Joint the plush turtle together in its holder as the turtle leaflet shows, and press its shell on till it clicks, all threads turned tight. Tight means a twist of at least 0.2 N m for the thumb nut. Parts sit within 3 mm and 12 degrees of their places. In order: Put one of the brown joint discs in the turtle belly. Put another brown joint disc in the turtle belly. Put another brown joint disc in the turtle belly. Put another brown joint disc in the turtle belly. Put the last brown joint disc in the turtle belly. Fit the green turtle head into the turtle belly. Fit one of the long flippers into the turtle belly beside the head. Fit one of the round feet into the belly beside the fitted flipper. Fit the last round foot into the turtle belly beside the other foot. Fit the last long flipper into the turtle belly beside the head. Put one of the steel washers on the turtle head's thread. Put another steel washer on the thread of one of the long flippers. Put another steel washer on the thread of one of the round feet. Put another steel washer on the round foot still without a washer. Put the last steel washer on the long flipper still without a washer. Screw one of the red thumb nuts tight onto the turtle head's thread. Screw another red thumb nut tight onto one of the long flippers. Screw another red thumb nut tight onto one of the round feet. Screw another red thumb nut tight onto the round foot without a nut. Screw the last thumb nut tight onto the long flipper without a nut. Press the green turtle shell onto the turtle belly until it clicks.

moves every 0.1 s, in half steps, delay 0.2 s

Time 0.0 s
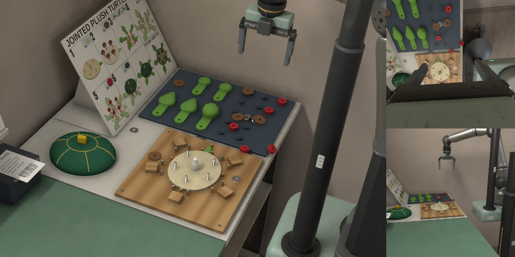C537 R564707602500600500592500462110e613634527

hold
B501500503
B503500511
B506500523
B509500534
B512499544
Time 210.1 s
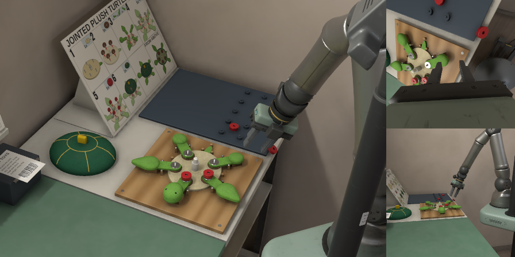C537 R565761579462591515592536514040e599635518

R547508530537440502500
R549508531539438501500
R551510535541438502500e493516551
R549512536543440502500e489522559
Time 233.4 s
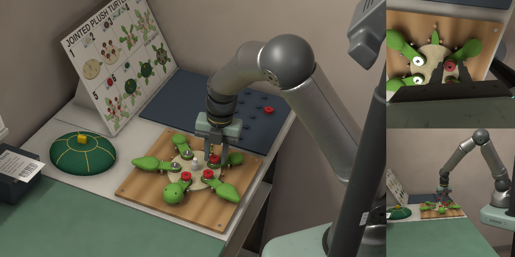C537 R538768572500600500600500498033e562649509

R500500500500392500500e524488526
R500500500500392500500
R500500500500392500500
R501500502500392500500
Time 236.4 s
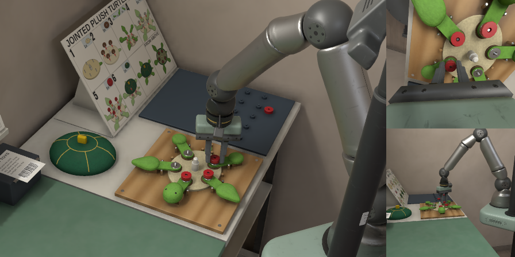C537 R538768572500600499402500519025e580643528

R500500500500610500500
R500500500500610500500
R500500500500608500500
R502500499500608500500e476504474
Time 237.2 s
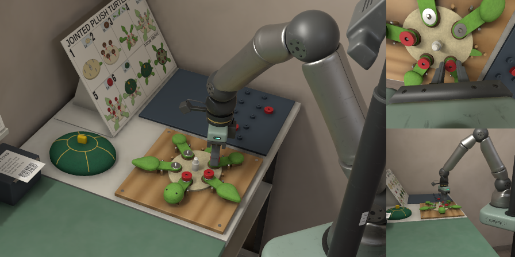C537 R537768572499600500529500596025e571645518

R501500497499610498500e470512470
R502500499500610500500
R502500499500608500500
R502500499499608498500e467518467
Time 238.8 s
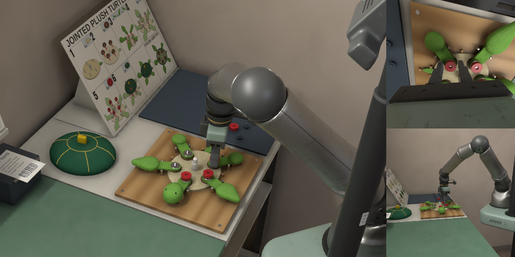C537 R537768572500600499485499401033e546663495

R500500500500454500500
R502500499500412500500
R503500501500394500500
R499500498500390500500e531470529
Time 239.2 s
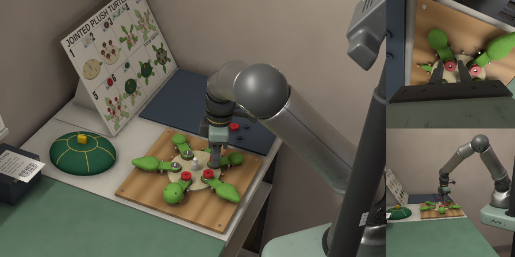C537 R538768572500600500529500404033e550659498

R498500501500390500500
R500500500500392500500
R500498500500392500500
R500498500500392500500e529480528
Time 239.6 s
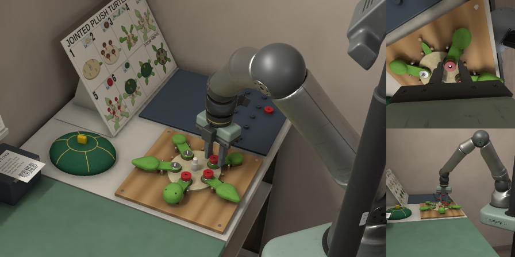C537 R538768572500600500591500458033e558652505

R500500500499392498500
R500500500499390498500
R500500500498390501500
R500500500498392501500e528488526
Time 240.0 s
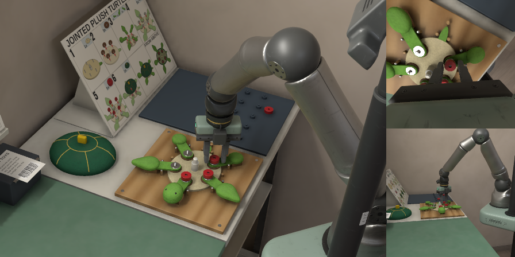C537 R537768572500600500592500540033e564648511

R500500500500392500500
R500498500500392500500
R500500500500392500500
R500500500500392500500e520492521
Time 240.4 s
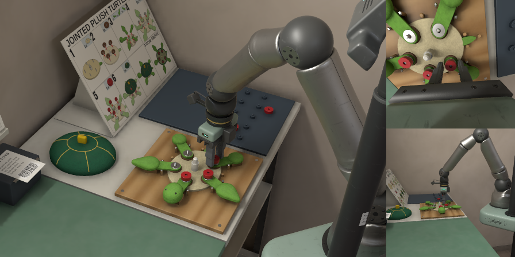C537 R538768572500600500542500591033e571645517

R500500500500390500500
R500500500500392500500
R500500500500392500500
R500500500500390500500e517498519
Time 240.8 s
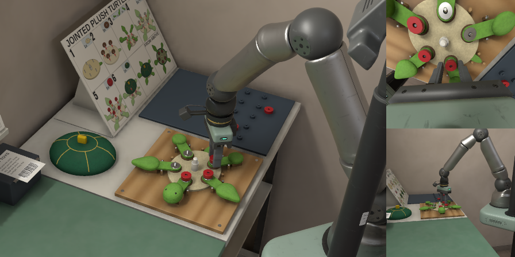C537 R537768572500600500452500587033e575644522

R500500500500390500500
R500500500500392500500
R500500500500392500500
R500500500500392500500e515498518
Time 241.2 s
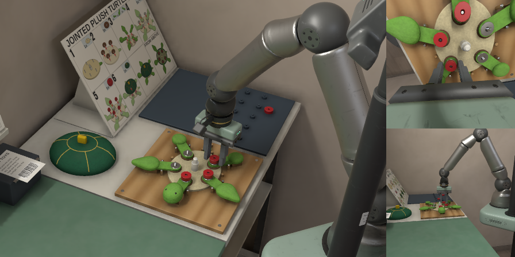C537 R538768572500600500405500532033e580643527

R500500500500392500500
R500500500498398501500
R500500500498438501500
R500500500500480500500
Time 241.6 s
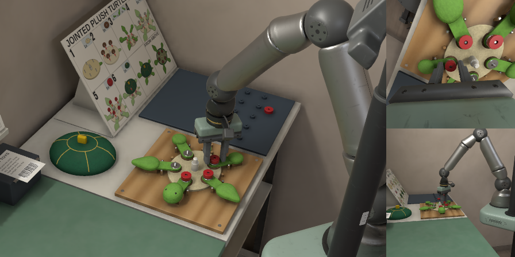C537 R538768572500600500414500449033e583643531

hold
R500500500500500500467
hold
hold
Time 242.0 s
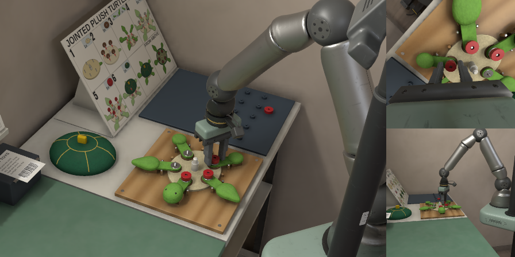C537 R537768572500600500416500445024e584643532

hold
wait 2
R500500500500544500500
R501500502500590500500
R500500500500604500500e481502475
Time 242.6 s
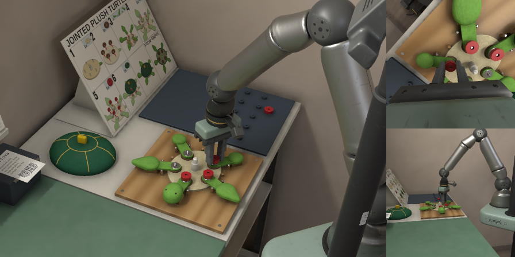C537 R538768572500600500406500466024e583643531

R500500500500604500500
R500500500500604500500
R500500500500604500500
R500500500500604500500
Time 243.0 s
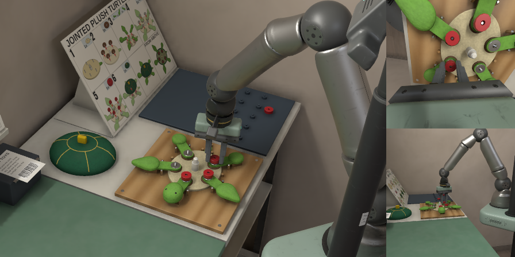C537 R537768572500600500406500535024e579643527

R500500500500604500500e477502476
R502500499500604500500
R502500499500604500500
R502500499500606500500
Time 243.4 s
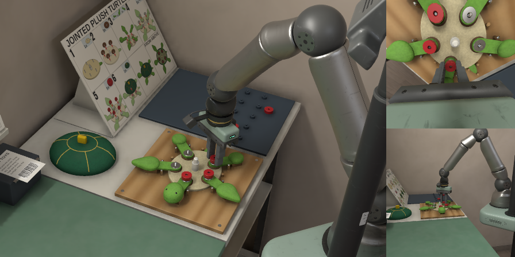C537 R537768572500600500460500592024e575644522

R502500499499606498500
R502500499499604498500e476508474
R502500499500604500500
R502500499500604500500
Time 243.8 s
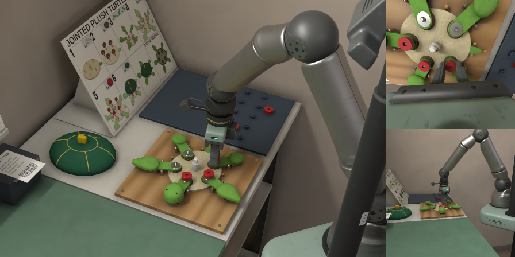C537 R537768572500600500547500588024e570645518

R502500499499604498500e471512472
R501500497499604498500
R501500497500604500500
R502500499500604500500
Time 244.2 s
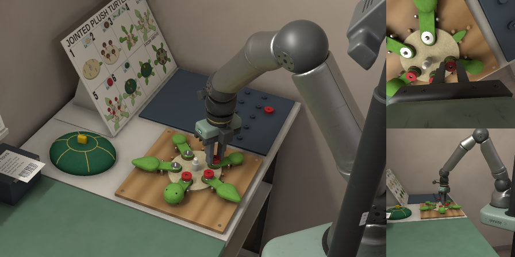C537 R537768572500600500596500527024e565648512

R500500500500604500500e466520470
R500500500500606500500
R500500500500598500500
R500498500500560500500
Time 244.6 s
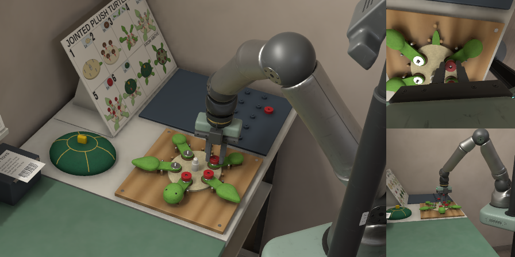C537 R538768572500600500591500459024e558652506

R500498500500522500500
hold
hold
R499500498500542500500
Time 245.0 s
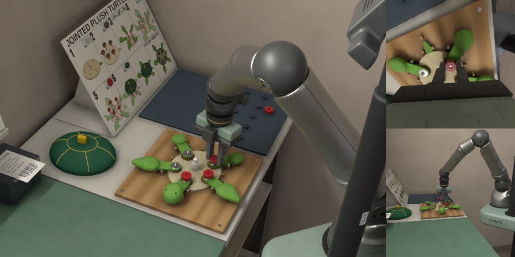C537 R538768572500600500577500437024e556653504

R499500498500584500500e472526474
R500500500500598500500
R500500500500592500500
R500500500500558500500
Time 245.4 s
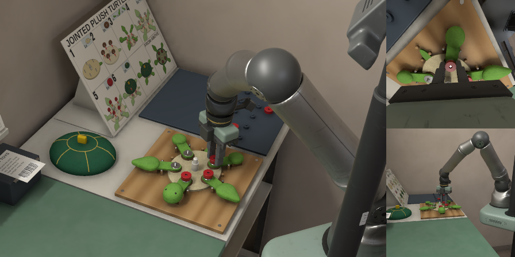C537 R538768572500600500540500408024e552657499

R500500500500524500500
R500500500500508500500
hold
R500500500500504500510
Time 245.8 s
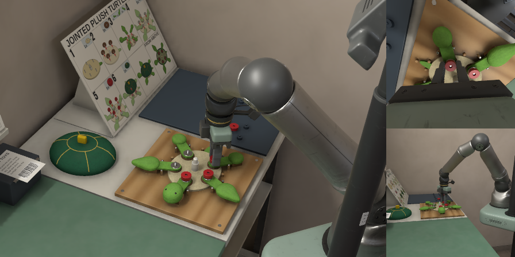C537 R537768572500600500516500401025e550659498

R500500500500502500509
R503496501500502500505
R503476501e504494488
R501456504500496500500
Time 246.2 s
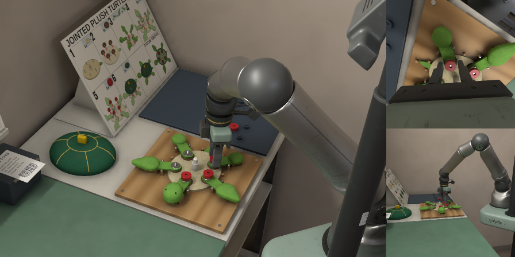C537 R538767572500600500514500401040e550659498

R504460518500468500500
R512476534500440500500
R515490543500428500500
R516498545500426500500
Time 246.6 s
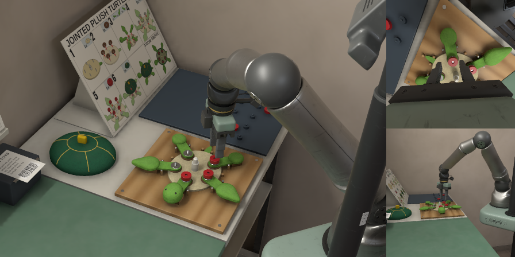C537 R539760576500600500537500407040e554655500

R517504547500426500500
R517504547500426500500e511498549
R517502547500426500500
R517502547500426500500
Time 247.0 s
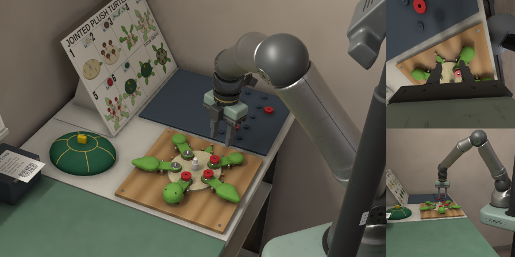C537 R543761587500600500585500448040e558653512

R517504547500426500500
R517504547500426500500
R517504547500426500500
R517504547500426500500e513506544
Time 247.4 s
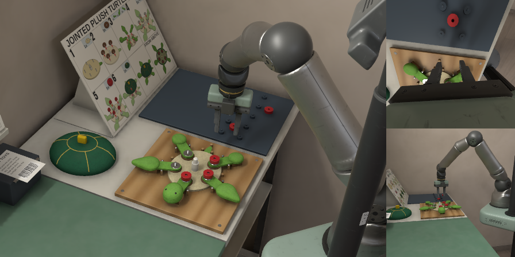C537 R546761596500600499600500496040e562652523

R517504547500426500500e513508542
R517504547500426500500e517506543
R517502547501426502500e520506544
R514504546501428502500
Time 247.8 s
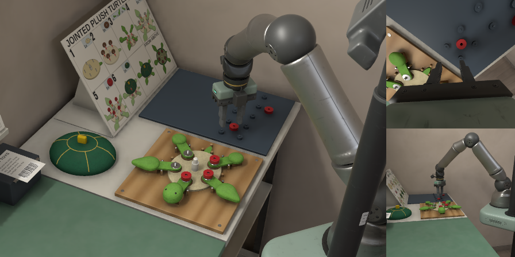C537 R550762607500600499586500550040e566654534

R513516536500434500500
R509524525500446500500
R505518513502468499500
hold
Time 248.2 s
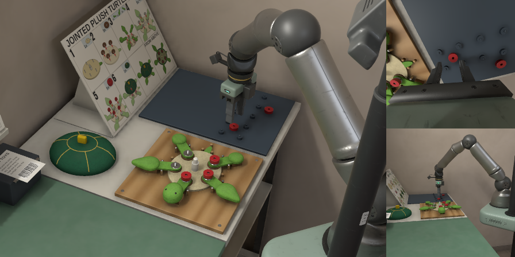C537 R553766615500600499550500587040e569656542

hold
hold
R500520500
R499538498
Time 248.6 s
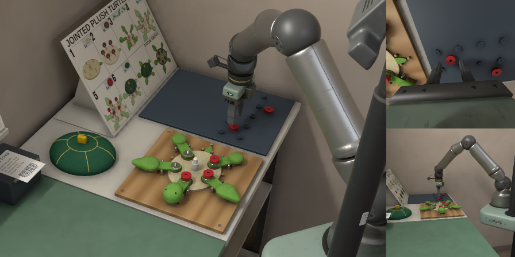C537 R553766616500600500548500588040e569656543

R500540500
R500530500
R500518500
hold
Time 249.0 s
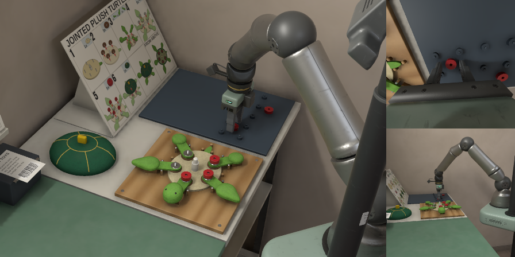C537 R553774616500600500548500588040e567659546

R500500500
R500500500500500500460
hold
R500500500
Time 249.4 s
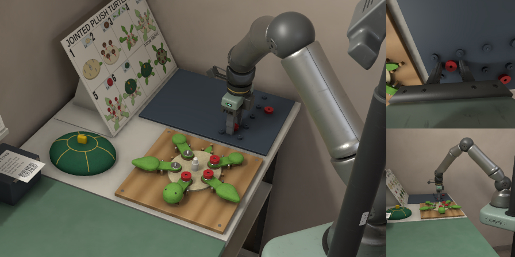C537 R553775615500600500548500588025e567660546

hold
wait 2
R500476500
R497456499500494500500
R490454489500470500500
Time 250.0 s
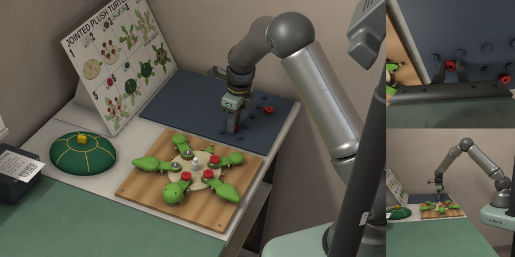C537 R553771615500600500548500588025e568659545

R480466479498444501500e514478480
R475478471498432501500
R472490468500430500500
R469492466500430500500
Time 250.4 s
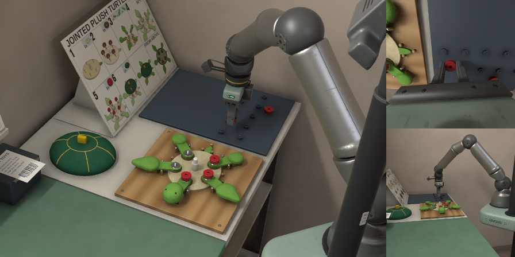C537 R549765611500600500514500599025e571654541

R469492466500428500500
R469492466500428500500
R469494466500428500500
R468492464500428500500
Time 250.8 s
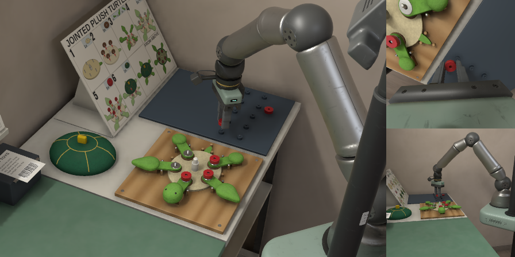C537 R541763603500600500454500589025e575651539

R468492464500430500500e504492488
R467492467498430501500e502494489
R467492467498428501500
R470492468500428500500
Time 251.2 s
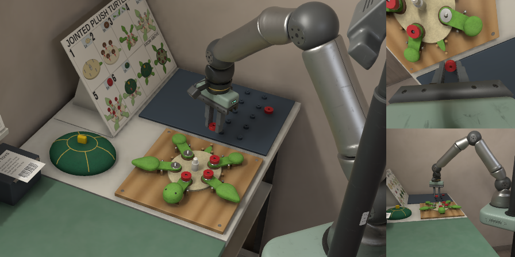C537 R534761595500600500414500551025e576649537

R469494466500428500500
R468494464500428500500
R468492464500430500500
R469492466501430502500
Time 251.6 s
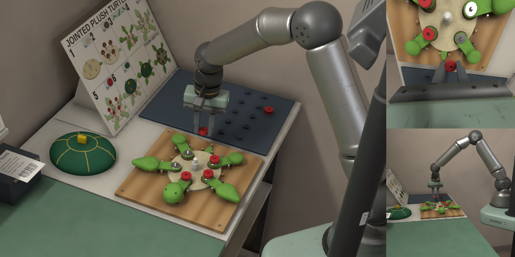C537 R528760589500600500400500505025e578647536

R470494468498430501500
R475502471498436501500
R479510476500446500500e494504500
R489508487500470500500e492502496
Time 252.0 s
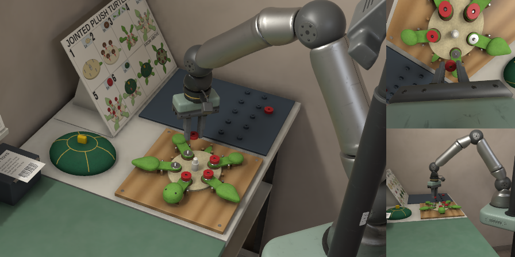C537 R521759581500600500414500449025e579647536

R496502495500490500500
hold
hold
R500514500
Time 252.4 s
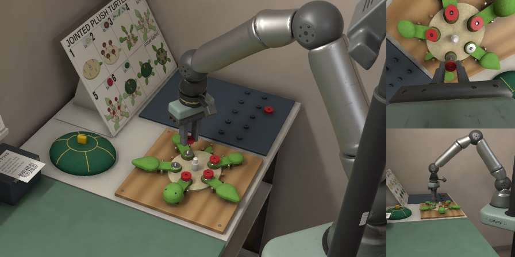C537 R520760580500600500419500442025e578647536

R500530500
R500532500
R500524500
R500518500
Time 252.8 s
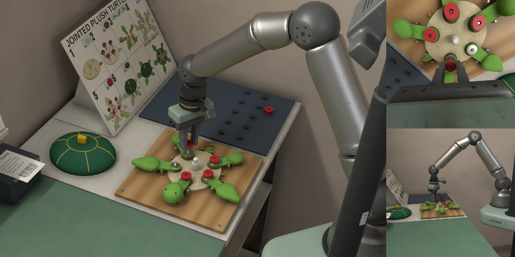C537 R520765580500600500419500442025e576649537

R500514500
hold
R500502500
hold
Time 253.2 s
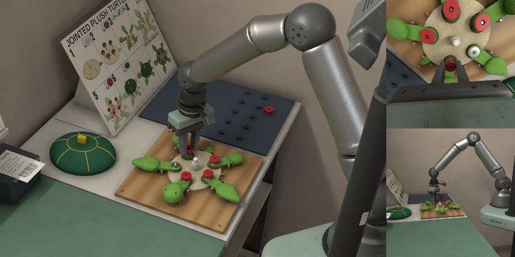C537 R520768580500600500419500442025e575650538

hold
R500502500500546500500
R500502500500594500500
R500502500500610500500
R500502500500610500500e475502471
R500502500500610500500
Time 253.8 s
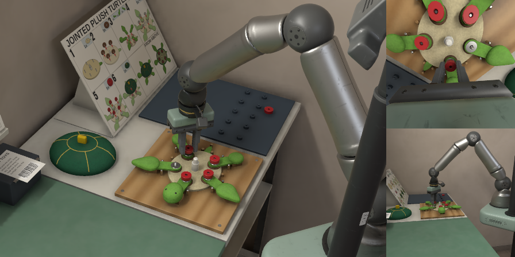C537 R520768580500600500401500483025e572650535

R500502500502610499500
R500502500500610500500
R500502500500610500500
R500502500500608500500e475506471
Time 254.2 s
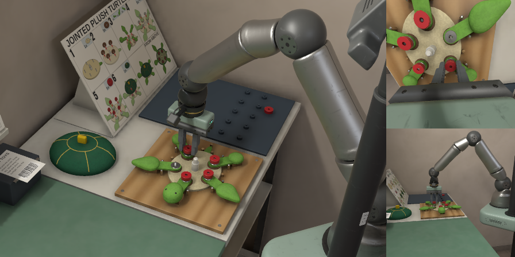C537 R520768580500600500428500570025e568651529

R500502500500610500500
R500502500500610500500
R500502500500610500500
R500502500499608498500e472512469
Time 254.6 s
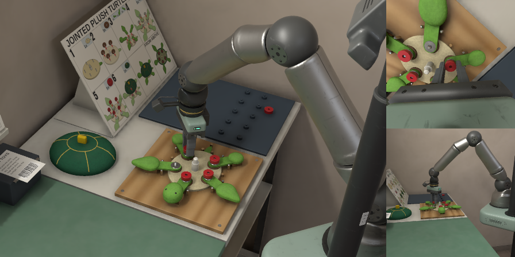C537 R520768580499600500504500600025e563652524

R500502500500608500500
R500500500500610500500
R500500500500610500500e470518470
R500500500500608500500
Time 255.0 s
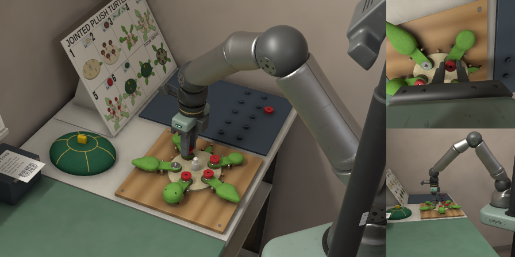C537 R520768580500600500577500564025e557655518

R500500500500608500500
R500500500500610500500
R500500500500610500500e468526469
R500500500500608500500
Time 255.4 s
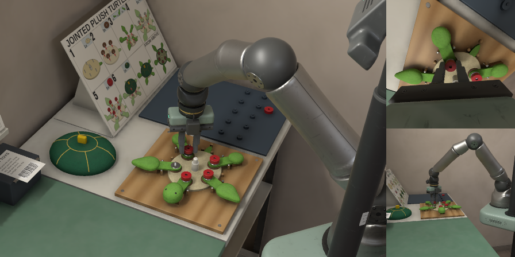C537 R520768580500600500600500496025e551659511

R500500500500608500500
R500500500500608500500
R500500500500608500500e471534472
R500500500500610500500
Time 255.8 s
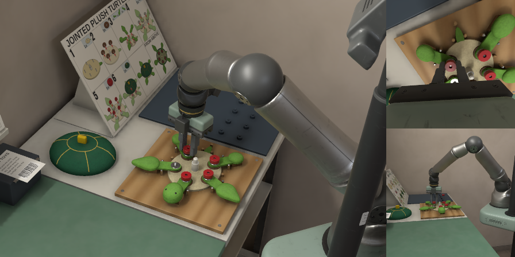C537 R520768580500600500564500423025e545664505

R500500500500602500510
R500500500500564500508
hold
hold
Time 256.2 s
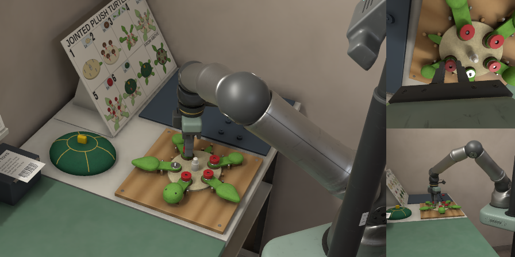C537 R520768580500600500490500400033e540670500

R502502499500492500500
R502502499500454500500
R500500500500412500500e517478517
R501498502500394500500
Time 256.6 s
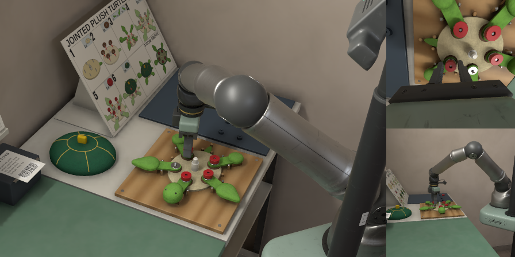C537 R520768579500600500496500400033e541669501

R500500500500390500500
R500500500500390500500
R500500500500392500500e524476526
R500500500500392500500
